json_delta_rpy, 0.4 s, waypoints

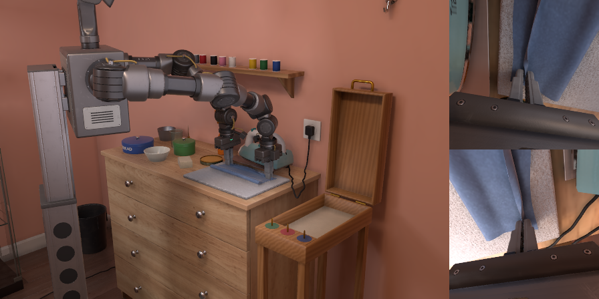R 671 -145 891, 6 2 -100, 94 33 6, 2. L 593 80 892, 6 2 -100, -94 -33 -7, 6. Base. Camera -139 -1675 1519, 36 89 -29, 92 -38 -2

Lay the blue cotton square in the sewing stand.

{"right": {"position": {"x": -0.2, "y": 0.2, "z": -0.9}, "rotation": {"roll": -0.1, "pitch": -0.3, "yaw": 0.0}, "grip": 0.25}, "left": {"position": {"x": -0.6, "y": 0.6, "z": -0.7}, "rotation": {"roll": -0.1, "pitch": -0.2, "yaw": 0.1}, "grip": 0.25}}
